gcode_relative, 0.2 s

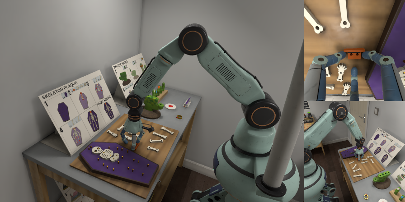R 467 74 25, 0 0 -100, 48 88 0, 48, tips 0 -32 147, 27 15 146, -28 16 147. Base. Camera 152 803 695, 28 -84 -47, -92 -37 11

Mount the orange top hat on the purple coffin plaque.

G91 G1 X0.0 Y0.0 Z-1.7 A0.0 B0.0 C0.0 S47.9
